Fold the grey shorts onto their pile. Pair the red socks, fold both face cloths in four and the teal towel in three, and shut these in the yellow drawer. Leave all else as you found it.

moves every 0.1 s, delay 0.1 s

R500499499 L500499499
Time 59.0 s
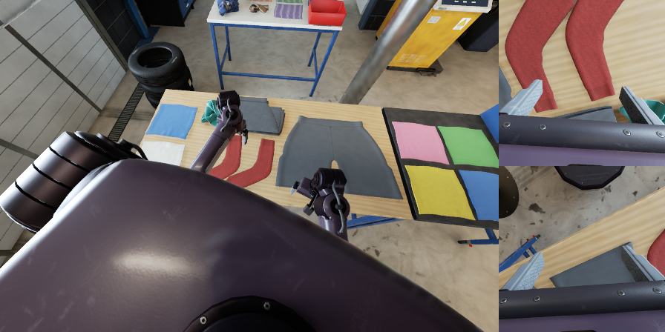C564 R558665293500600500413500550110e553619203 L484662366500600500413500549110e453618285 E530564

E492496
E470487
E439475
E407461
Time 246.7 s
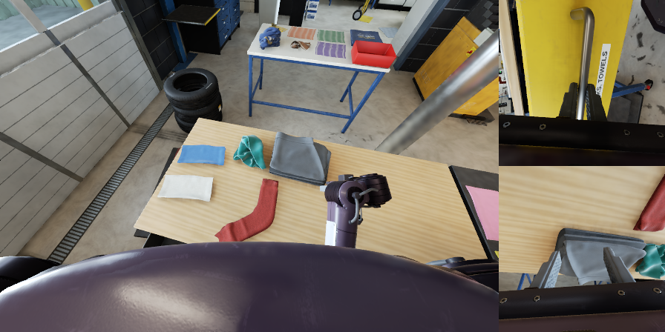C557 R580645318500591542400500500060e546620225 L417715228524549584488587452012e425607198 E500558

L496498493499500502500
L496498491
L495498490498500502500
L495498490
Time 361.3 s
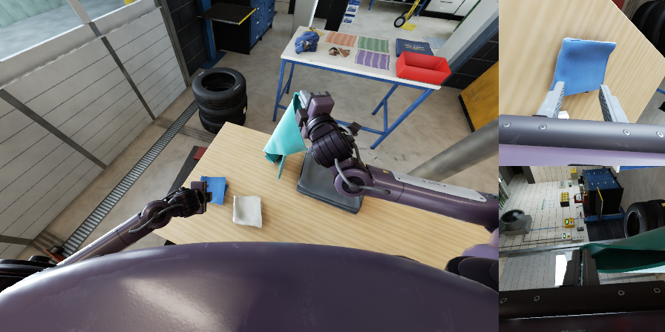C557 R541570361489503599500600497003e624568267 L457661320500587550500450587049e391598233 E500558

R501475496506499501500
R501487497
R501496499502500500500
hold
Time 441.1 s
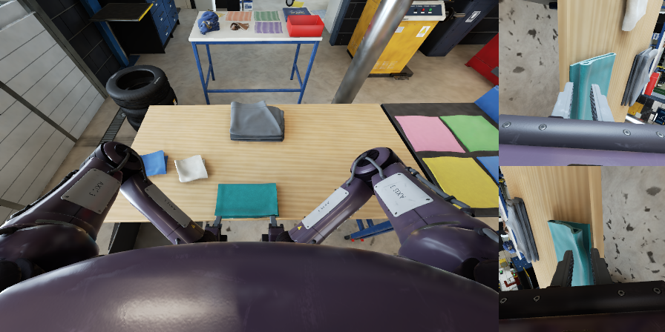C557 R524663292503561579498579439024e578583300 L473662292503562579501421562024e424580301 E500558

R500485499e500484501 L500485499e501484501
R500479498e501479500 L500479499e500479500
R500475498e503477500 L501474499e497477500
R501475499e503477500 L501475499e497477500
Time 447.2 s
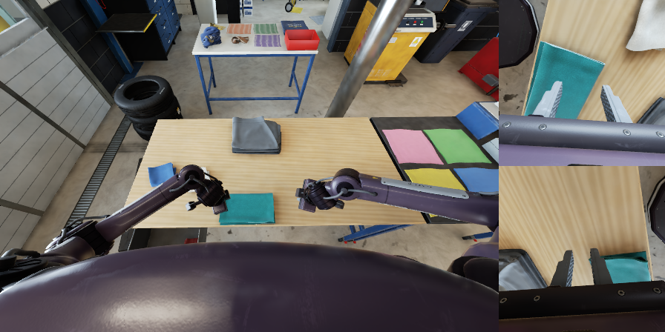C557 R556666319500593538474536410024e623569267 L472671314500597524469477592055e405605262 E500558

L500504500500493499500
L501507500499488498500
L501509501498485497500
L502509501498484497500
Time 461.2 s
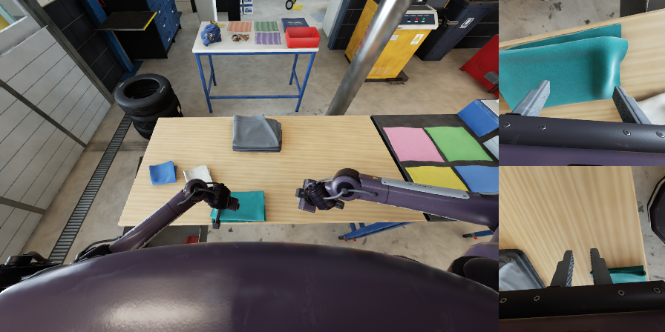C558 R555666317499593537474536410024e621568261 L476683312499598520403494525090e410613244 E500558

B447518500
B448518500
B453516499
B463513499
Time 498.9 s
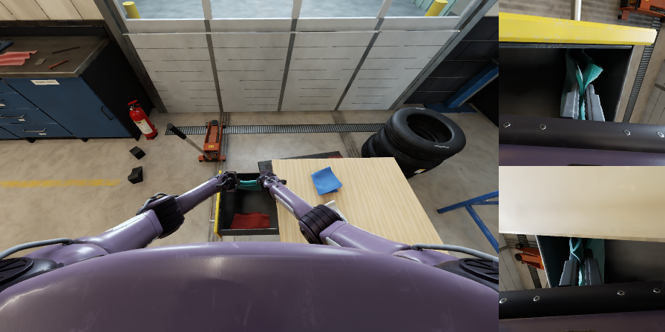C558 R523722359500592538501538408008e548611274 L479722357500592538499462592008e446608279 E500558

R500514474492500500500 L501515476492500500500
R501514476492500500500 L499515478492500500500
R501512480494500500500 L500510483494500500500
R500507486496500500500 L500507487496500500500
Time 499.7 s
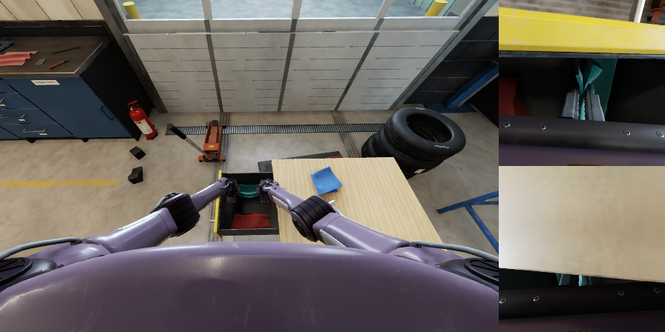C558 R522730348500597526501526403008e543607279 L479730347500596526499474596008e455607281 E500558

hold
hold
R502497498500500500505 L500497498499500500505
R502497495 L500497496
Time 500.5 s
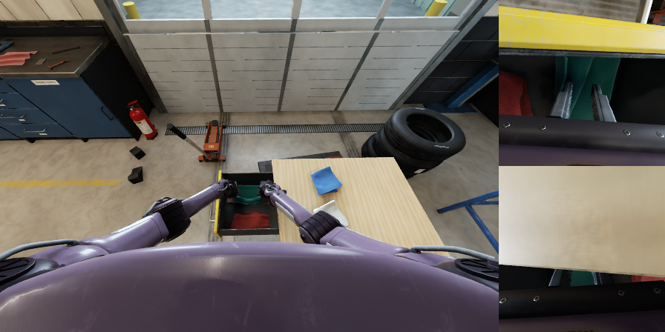C557 R523729344500597526501526403040e550614268 L479729343499597526499474597040e447610277 E500558

R500499486500500500509 L500499486500500500508
R501499485 L500499485
R501499483 L500499483
R500499481 L501499481
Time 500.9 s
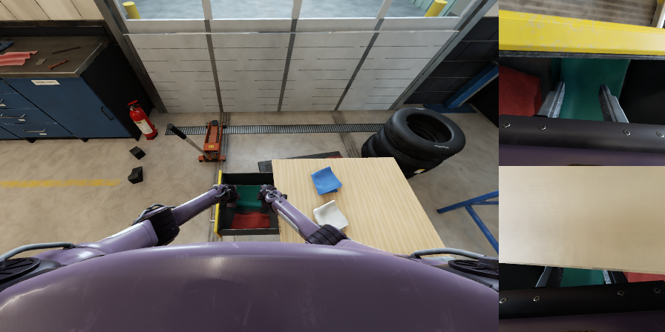C558 R523729336500597526501526403049e554618260 L479729336499597526499474597048e440613272 E500558

R500498480 L500499479
R501496482 L500497481
R500495484 L500495485500500500503
R500497491 L500496490
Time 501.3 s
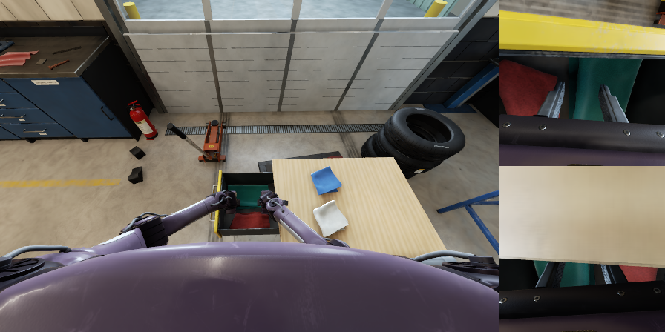C557 R523728330500597526501526403049e558620252 L479728329499597526499474597048e433614268 E500558

R500499497
hold
hold
hold
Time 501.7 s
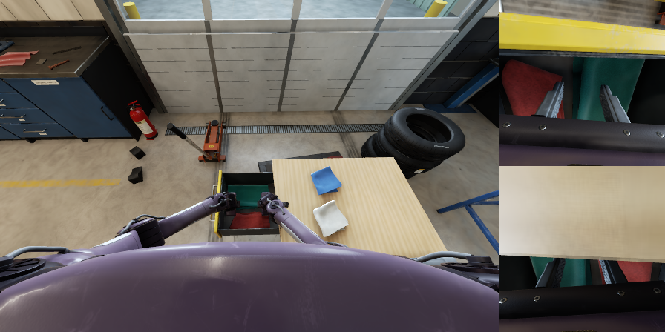C557 R523728329500597526501526403049e558620251 L479728329499597525499475597051e433614267 E500558

hold
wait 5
L500499500
hold
hold
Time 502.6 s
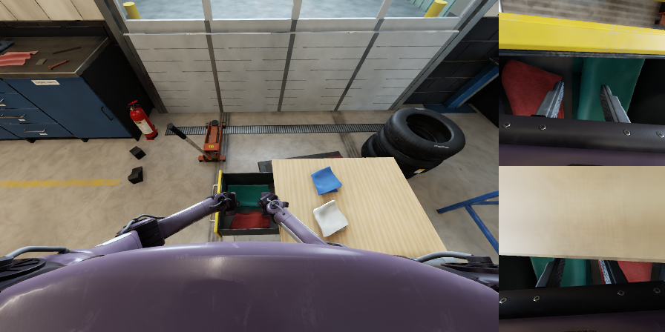C557 R523728329500597526501526403049e558620251 L479728329499597525499475597051e433614267 E500558

L500500499
hold
R500497499 L500498499500500500497
R501488499501500500500 L500489499501500500500
R501476499502500500500e509502483 L500478499503500500500
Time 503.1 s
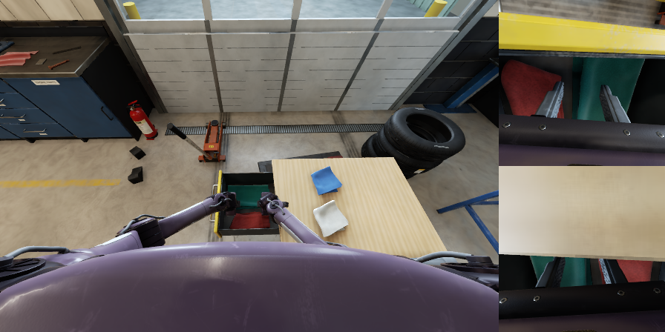C557 R523727329500597526501526403049e559621249 L479727329499597526499474597051e431614266 E500558

R501462497503500500500 L500466499505500499500
R500453495503500500500 L499459498505501499500
R501453495504500500500 L498459498505501500500
R502457494504501501500 L499462499506500500494
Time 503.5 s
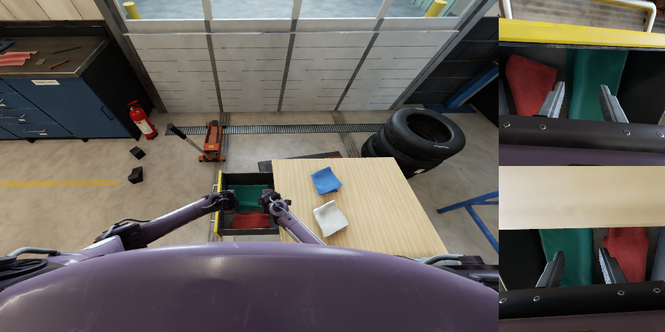C557 R523709328500595530501530405049e567621239 L479712329500595532500468595048e418612262 E500558

R505463493503504501500 L499467501506499499500
R509467491503508501500 L498471500506498499497
R517469487503513502500 L496473499506496499500
R525471483502515503500 L495475499506496498496
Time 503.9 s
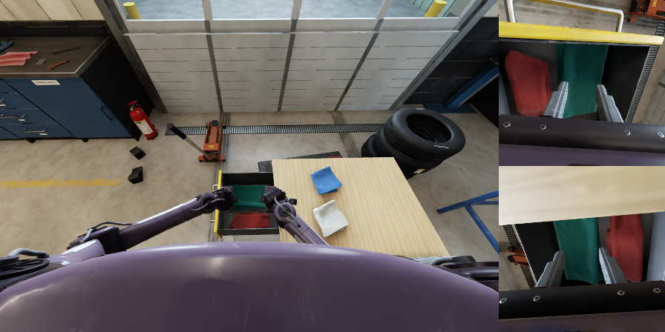C557 R528692324501593536489536407049e575619230 L477696328500591542496459591039e409608260 E500558

R533474480502516503500e515492472 L494477499506496498500
R539477479502517502497e514490469 L492479499506496498496
R540482478502517502500e512488468 L491482500506496498500
R540487478502517503500e508487468 L491485500506496498497
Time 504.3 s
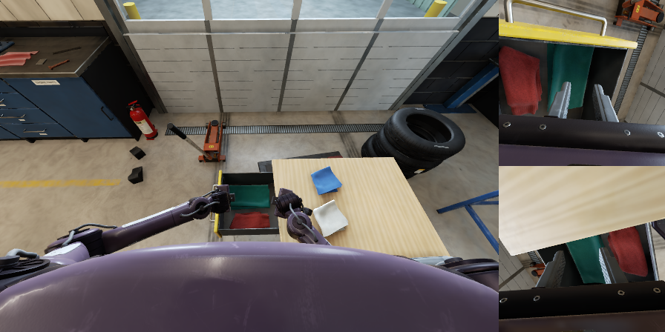C557 R541682316506593537467537413049e581615216 L474688329501587549490452587031e402604259 E500558

R537492479501517503500e502487468 L491487499505496498500
R535496479500516503500e495488470 L491489499504496497500
R533498479500516503500e490489471 L490491499504497496500
R532498479500516503500e484490472 L489491498504497496495
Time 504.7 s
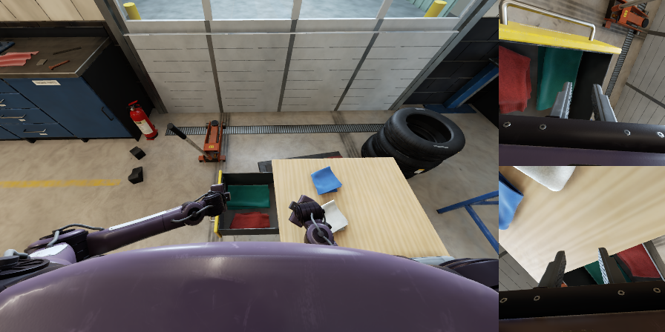C557 R559679306511593536442535426046e579609202 L469682329501583555482446582028e397600257 E500558

R532498478500516503500 L489491498504497496500
R533498478500516503500 L488492499504497496497
R533499478500516503500 L487492499504497497500
R533499478500516503500 L487493498503497497500
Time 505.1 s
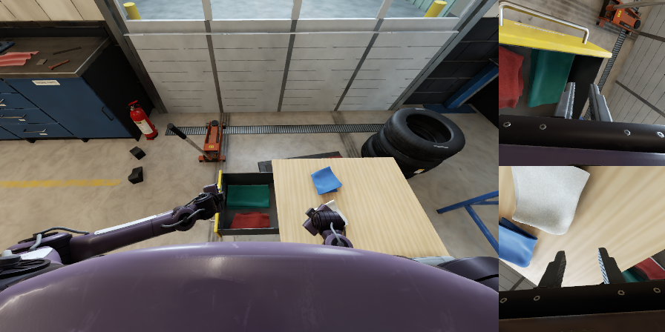C557 R572678298514593533426532441046e568604191 L465679329503580560475443578020e392596255 E500558

R533499478500516503500 L486494498503497496500
R534499477500517503500 L485494498504497496495
R534499476500517504500 L484495498504497496500
R532499477500515504500 L485497498503497497500
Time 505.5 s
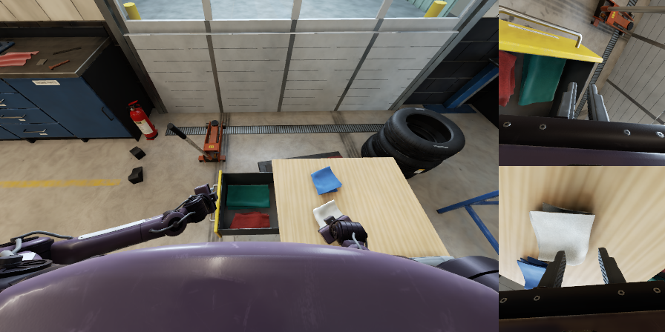C557 R587678288517594529412528462046e552602188 L459676328505577564468441574015e387592251 E500558

R526500481500512503500e481502505 L488498499503497497500
R519500486500509501500e497501502 L491498499502498498500
R511500493500505501500e502501500 L496499499501499499500
R504500497e502501500 L499499499
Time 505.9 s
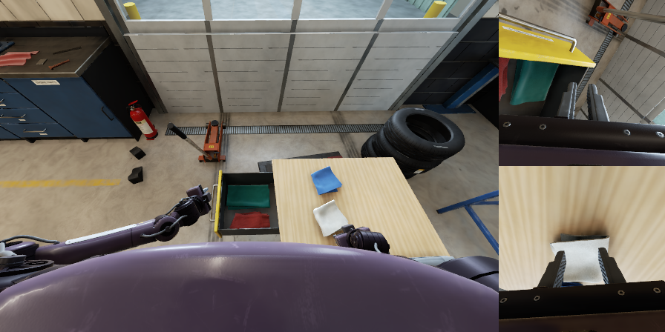C557 R597678281518595526406524477046e547603189 L453676328506574567463439571015e385590250 E500558

Re501500500
hold
hold
Re508499497
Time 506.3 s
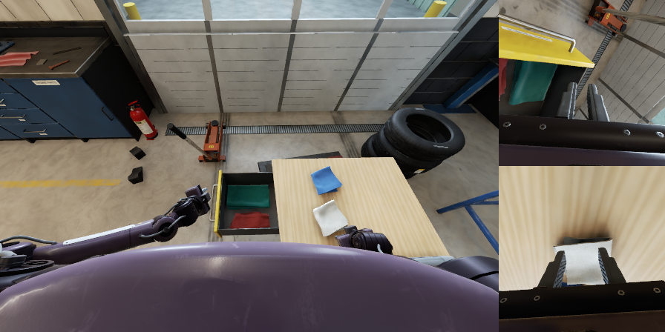C557 R597678280518595526405524478046e548603189 L453676328506574567463439570015e385590250 E500558

Re514498495
hold
L501499499
hold
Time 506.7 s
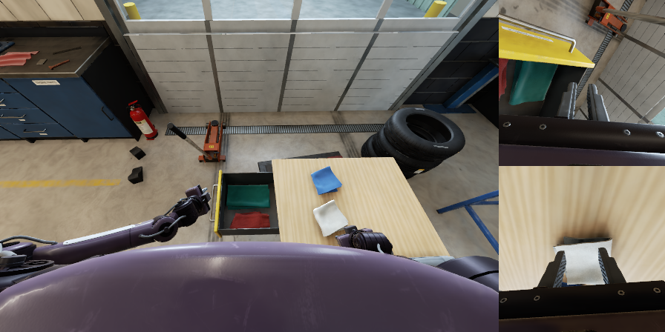C557 R597678280518595526406524477046e551602188 L453676328506574567463439570015e385590250 E500558

hold
B502502500
B510509500
B522520500
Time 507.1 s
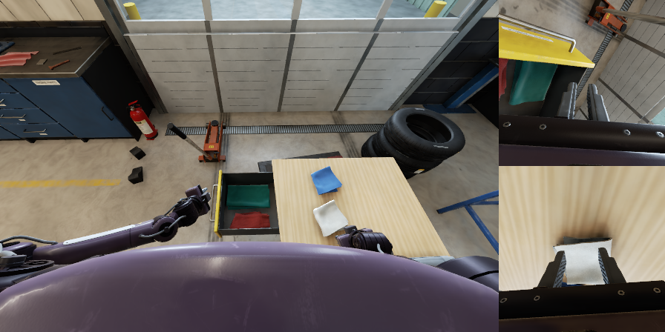C557 R596678281517595526405523477046e550602189 L453675329506574567463439570015e384590251 E500558

B531529501
R495499505499500499500 B535533501
B532530501
B524523500
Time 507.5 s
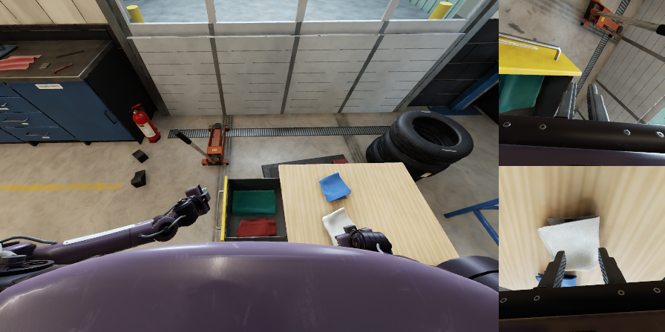C557 R597678280518595526406524477046e550602189 L453676328506574567463439570015e384589251 E500558

B512511500
hold
hold
hold
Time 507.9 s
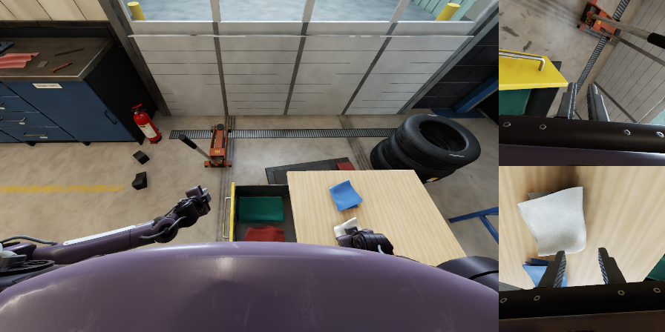C557 R598678279518595526406524477046e552602186 L454675327506574567463439571015e386590249 E500558

hold
hold
hold
hold
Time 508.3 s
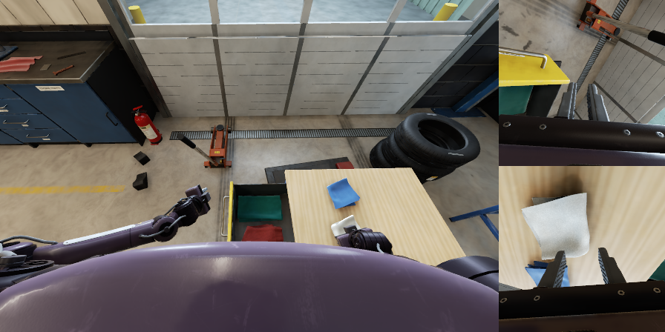C557 R597678280518595526406524477046e552602187 L453676328506574567463439571015e386590249 E500558

hold
hold
R503506499499500499500 L501499499
R504514500497499497497
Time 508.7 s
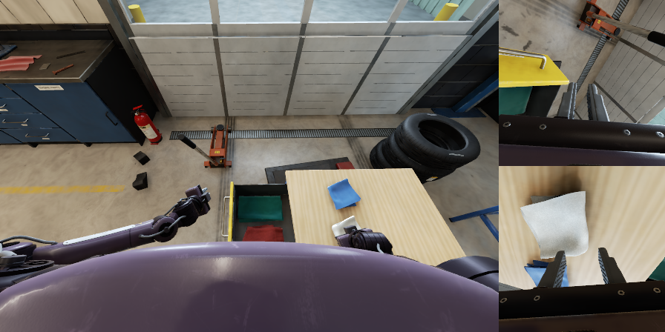C557 R597678280518595526406524477046e552602188 L453676328506574567463439570015e385590250 E500558

R505521501494499496500
R506526501493499495500
R506529500493500494500
R505528499493501495500
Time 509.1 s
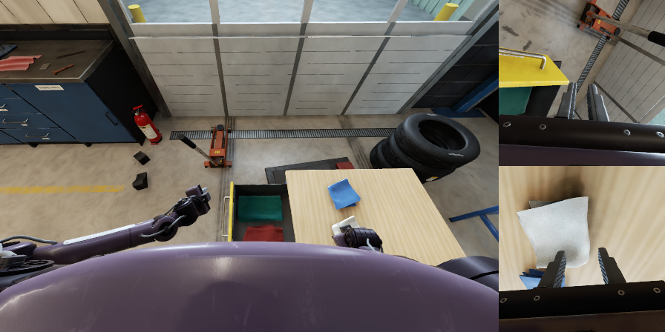C557 R599689281524595517408528474042e566604190 L453676328506574567463439571015e385590250 E500558

R504522499494502496500
R502515499496502497500
R501507499498501499500
R500502499499500500500
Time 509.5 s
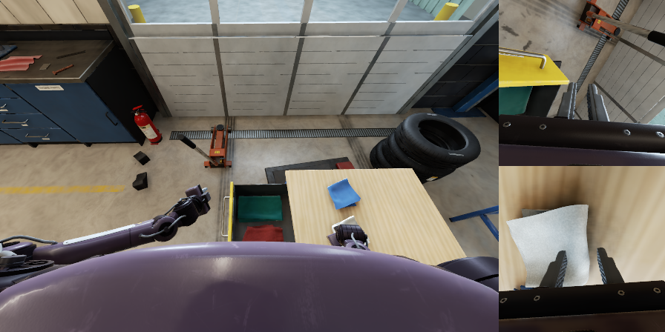C557 R600698281530595509409531474043e573607195 L453676328506574567463439570015e385590250 E500558

hold
hold
R500499500
hold
hold
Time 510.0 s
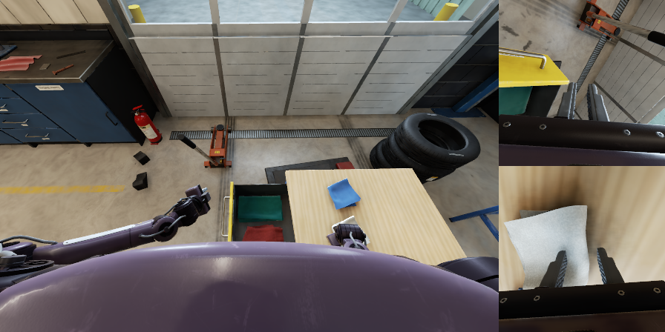C557 R600698281530595508409531473043e573607195 L453676328506574567463439570015e385590250 E500558

R499500500
hold
hold
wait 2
R500501499
